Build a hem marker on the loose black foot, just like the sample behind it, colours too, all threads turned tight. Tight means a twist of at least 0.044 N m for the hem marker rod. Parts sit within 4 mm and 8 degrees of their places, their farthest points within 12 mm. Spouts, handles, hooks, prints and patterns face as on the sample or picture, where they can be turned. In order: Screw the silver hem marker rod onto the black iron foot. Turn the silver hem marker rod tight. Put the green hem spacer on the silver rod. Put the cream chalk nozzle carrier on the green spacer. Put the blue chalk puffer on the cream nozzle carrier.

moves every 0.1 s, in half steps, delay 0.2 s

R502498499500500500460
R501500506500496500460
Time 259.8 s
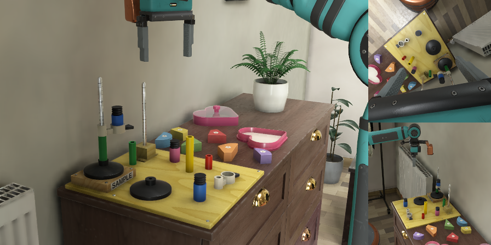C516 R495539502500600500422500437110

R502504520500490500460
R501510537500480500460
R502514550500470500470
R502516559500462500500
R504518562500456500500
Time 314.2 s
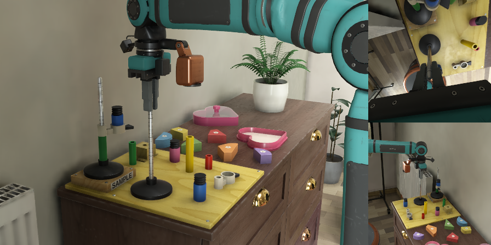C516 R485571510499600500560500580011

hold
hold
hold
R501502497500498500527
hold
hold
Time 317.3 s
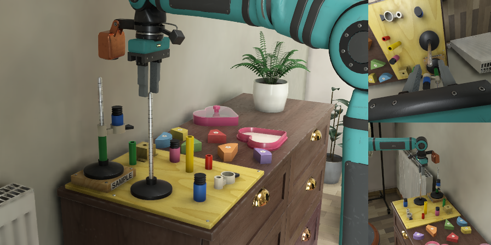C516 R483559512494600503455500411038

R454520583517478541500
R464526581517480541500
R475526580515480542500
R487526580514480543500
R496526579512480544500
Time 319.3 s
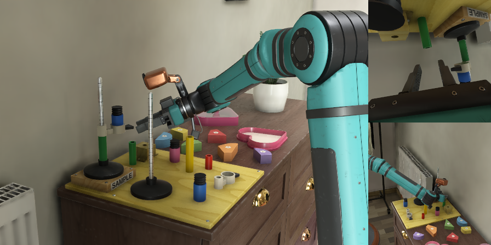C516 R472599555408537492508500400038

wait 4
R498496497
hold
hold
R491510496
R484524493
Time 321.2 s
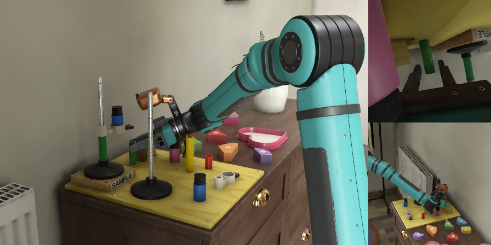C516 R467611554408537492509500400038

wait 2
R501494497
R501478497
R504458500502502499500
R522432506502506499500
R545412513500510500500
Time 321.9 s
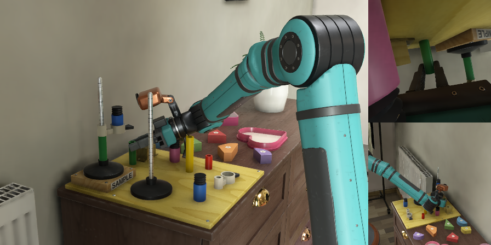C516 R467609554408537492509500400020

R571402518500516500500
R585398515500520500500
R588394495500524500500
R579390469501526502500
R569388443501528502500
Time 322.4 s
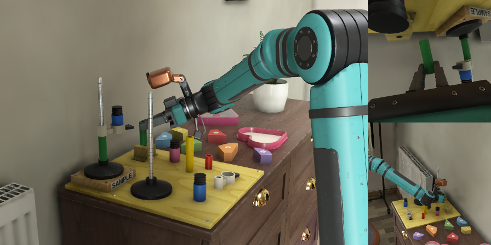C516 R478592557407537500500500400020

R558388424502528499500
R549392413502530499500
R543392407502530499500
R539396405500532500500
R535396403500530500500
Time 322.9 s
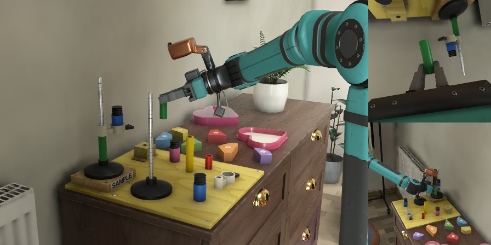C516 R491570545409537519480500402020

R529396399500530500500
R521398397500528500500
R500404393500526500500
R477414398500524500500
R445444414500522500500
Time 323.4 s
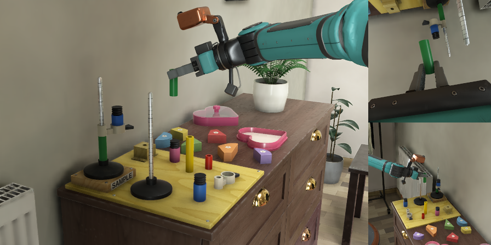C516 R497548523416537539458500409020

R422476435501518502500
R427506459501512502500
R448522475501508502500
R476520486
hold
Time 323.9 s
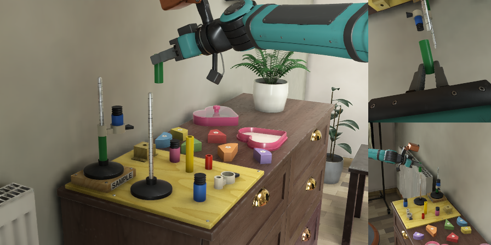C516 R485543511421537549448500415020

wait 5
R502498499
hold
hold
R501502502
R501506502
R501514502
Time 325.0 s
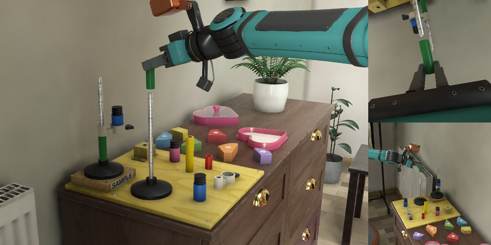C516 R484545510421537549447500415020

R501520502
R502528499
R502534499
R502552499499500498500
R502570499
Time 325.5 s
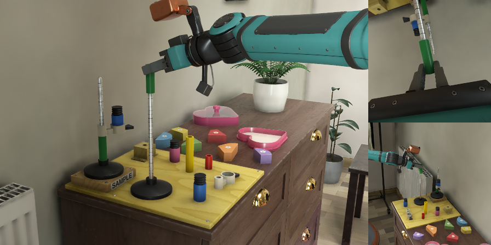C516 R484550511421537549447500415020

R502596499
R502614499500500500500
R502628499
R501636497
R502636499
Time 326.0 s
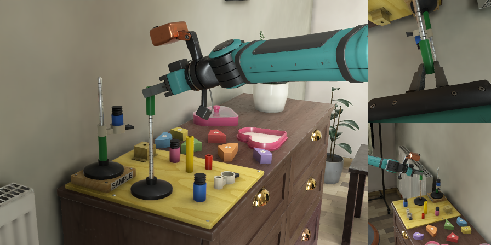C516 R483566511421537549447500415020

R502634499
R503622498
R503604498
R502580496
R502554499
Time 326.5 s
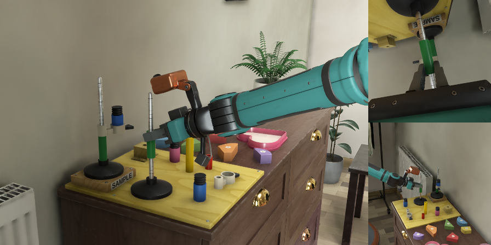C516 R484593511421537549447500415020

R501530497
R502514499
hold
hold
hold
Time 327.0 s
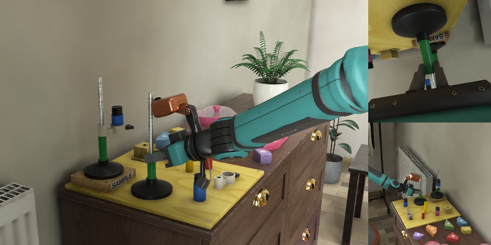C516 R484602511421537549447500415020

R500500500500500500532
hold
hold
R501498497
R504496495
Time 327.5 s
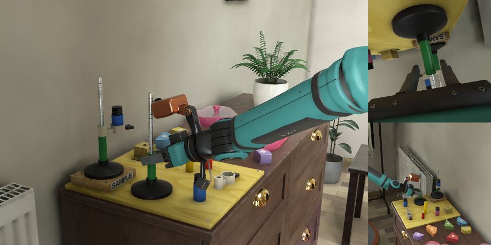C516 R484603511421537549447500415052

R513488490
R529478485499498498500
R553472487498488497500
R575474493496476493500
R586484505497466490500
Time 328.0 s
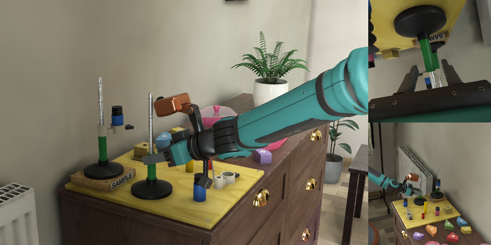C516 R487600509421538548449500414052

R588494515495460487500
R582502521494456485500
R579506523494454485500
R575508525496454486500
R571508526496454486500
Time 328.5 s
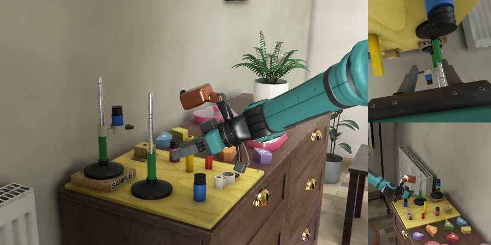C516 R505599513414547521476500403052

R569510527498454485500
R569510527498454485500
R570510528501454486500
R570512528501454486500
R573514529501454486500
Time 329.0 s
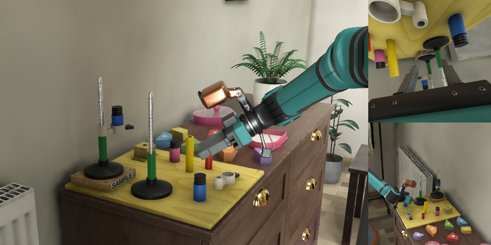C516 R518601518416555496505500400052

R577518531503454485500
R578524533504456486500
R574532531503460489500
R553538522502470492500
R528538512
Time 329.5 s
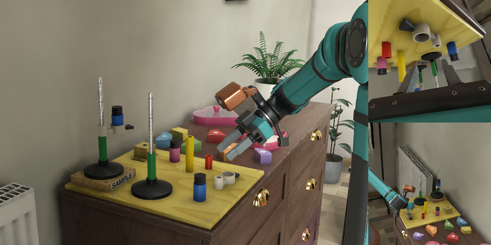C516 R533605524427563473534500406052

R506528503501490497500
R499514498502496499500
hold
hold
hold
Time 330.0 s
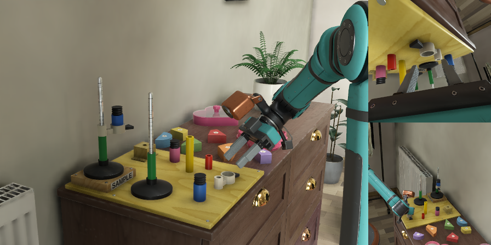C516 R537611526430564468542500409052

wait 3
R498498497
hold
hold
R494510494
R489524493
R482540490
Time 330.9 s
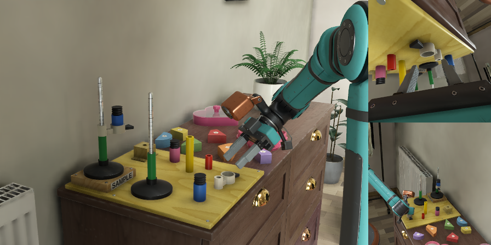C516 R536611526431564468542500409052

R481548488
R484544489
R488534491
R492520495
hold
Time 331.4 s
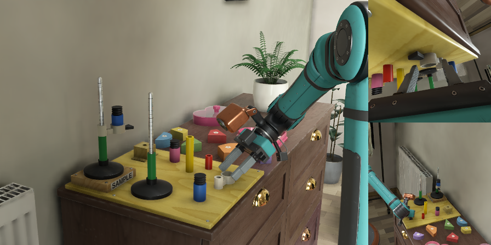C516 R533620524431564468542500409052

hold
hold
hold
R501498497500500500482
hold
hold
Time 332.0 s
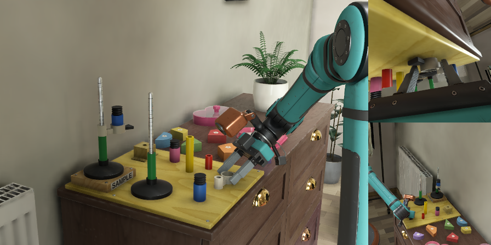C516 R533622524431564468542500409037

hold
R499488498
R499470498500500500496
R498442497500502500500
R495414496500504500500
R490390494500506500500
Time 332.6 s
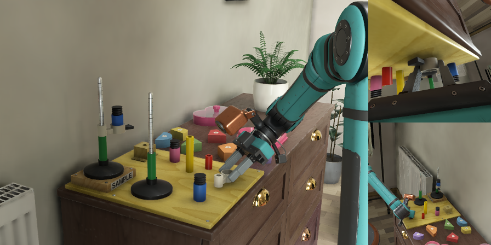C516 R533618524430564468542500409037

R483374494500510500500
R471366494500512500500
R460364491501514502500
R447368489501514502500
R436374486501514502500
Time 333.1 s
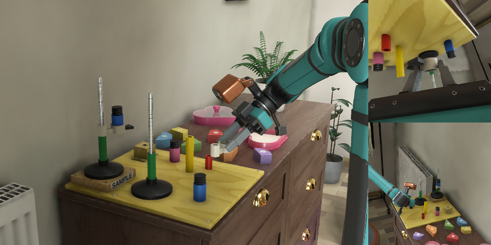C516 R529594523429565473536500407037

R425380486501514502500
R414388484501514502500
R406394483499514503500
R400400480499514503500
R401408482499512503500
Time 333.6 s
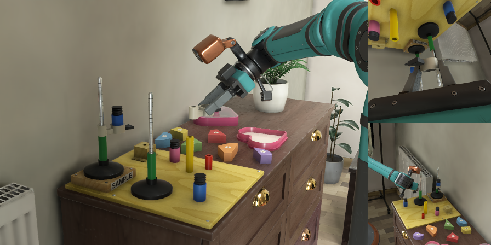C516 R513570521426565480526500404037

R403418481501512502500
R415436483
R435462487501506502500
R457484490
hold
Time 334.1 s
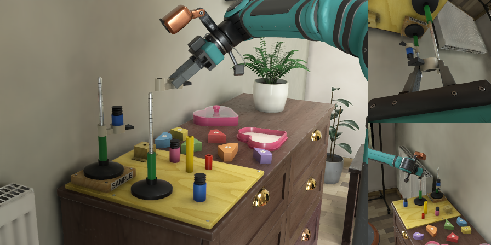C516 R495555518425564485519500402037

hold
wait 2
R500500500
R500504500502502499500
R500514500
R501522497
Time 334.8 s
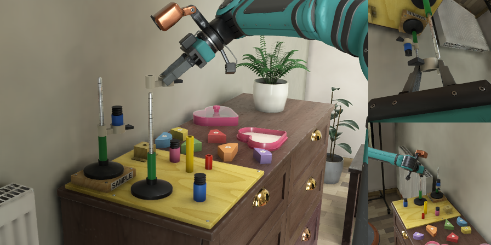C516 R492555517425564485519500402037

R501532497
R501542497
R501562497
R501586497
R501614497
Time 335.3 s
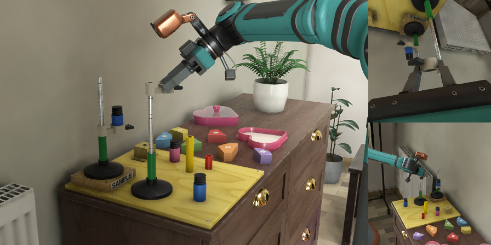C516 R492561517425564486518501402037

R502630499
R502630499
R501618497
R501592497
R501566497
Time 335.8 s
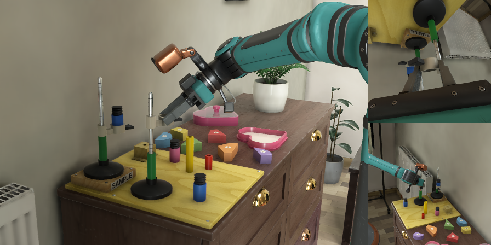C516 R492585518424564486518501402037

R501538497
hold
hold
hold
R501498497500500500515
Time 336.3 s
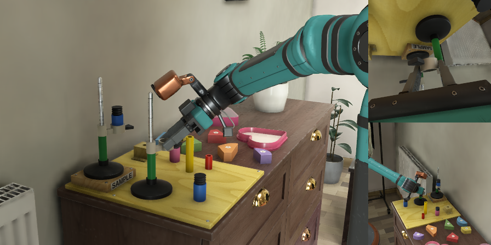C516 R492596517425564487518500402037

hold
hold
hold
R503496498
R514488501
R532478502500502500500
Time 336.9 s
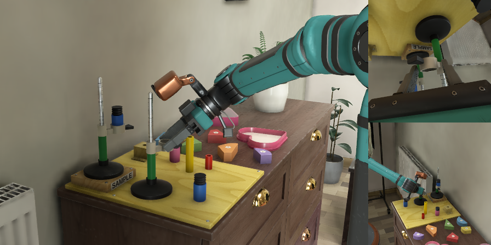C516 R492596517425564486518500402052

R557470501501512502500
R575472498500524504500
R583484488500536507500
R581498480500542507500
R573510471500546507500
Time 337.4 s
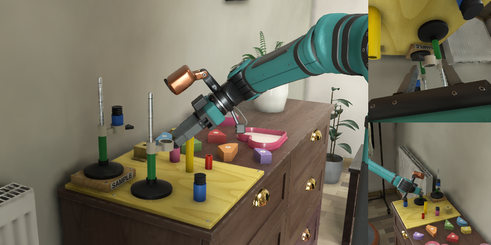C516 R505592517422562497505500400052

R563516465501546506500
R552518455502548508500
R542520445502548508500
R530520436502548508500
R517524430504546507500
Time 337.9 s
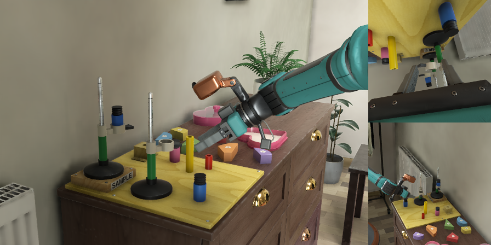C516 R516596509421557523472500404052

R507532429503544505500
R498540434503540505500
R494546455502530503500
R491544477502518503500
R494530494
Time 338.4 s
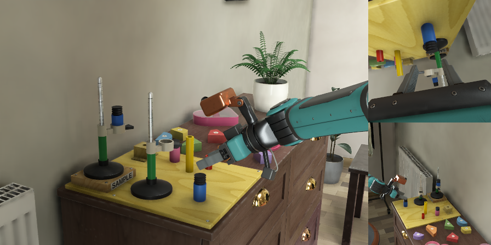C516 R517602497428554544448500415052

R497516499
R500504500
hold
hold
R495512503
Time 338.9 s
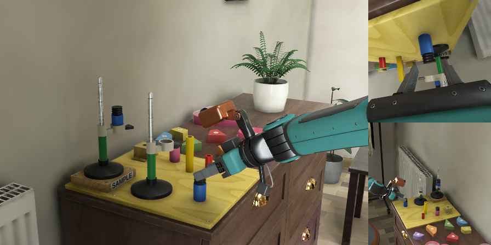C516 R516606497429553547445500416052

R490526506
R484542509
R483550510
R484546509
R490538506
R495524503
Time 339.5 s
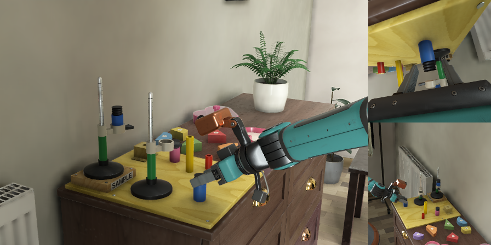C516 R514613498429553546445500416052

hold
hold
hold
hold
R502498499500500500471
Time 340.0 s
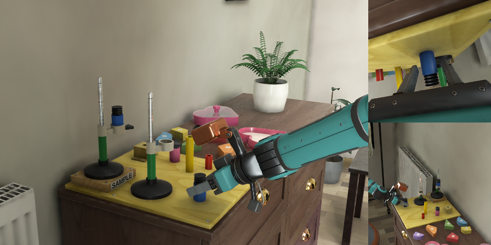C516 R512617499429553546445500416052

hold
hold
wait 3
R501488497
R501472497
R500448500500496500500
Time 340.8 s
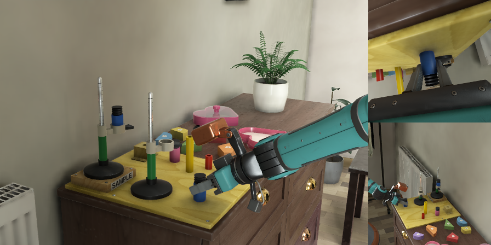C516 R512617499429553546445500416029

R497424502500492500500
R491404508501486502500
R481388516499480503500
R470384527498474504500
R456388540498470504500
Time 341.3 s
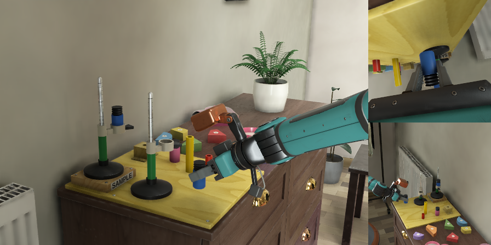C516 R511605500427553543449500414029

R443400552498470504500
R431414564499470505500
R427434569499472505500
R429460569499476505500
R443486557499482503500
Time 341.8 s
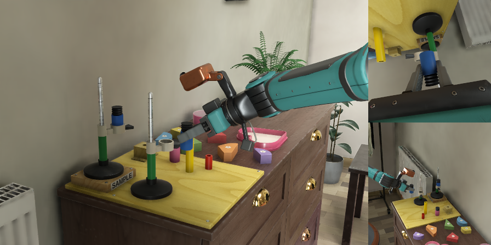C516 R499583511418552525469497405029

R461512537499488503500
R480520517
hold
R498506501
hold
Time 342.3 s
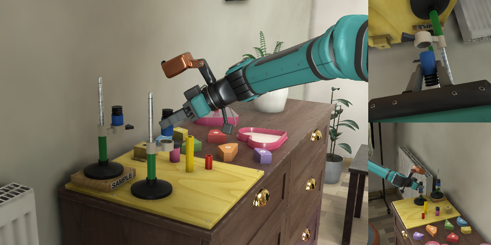C516 R491584519416551517478496403029

hold
hold
R501506497
R501512497500498500500
R501520497
R501522497
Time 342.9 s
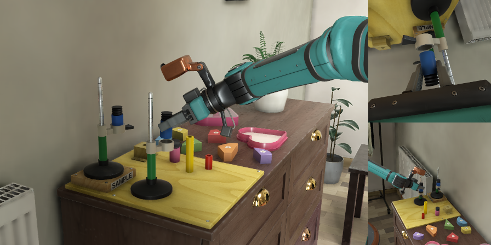C516 R491585519416551517478496403029

R499524498
R499526498
R499526498
R498526497
R498520497
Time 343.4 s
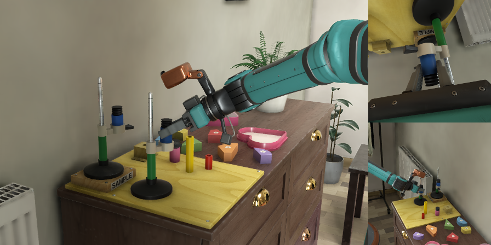C516 R491590519415551517478496402029

R498514497
R499510498501500497500
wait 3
R499504498
R501500497
R501498497
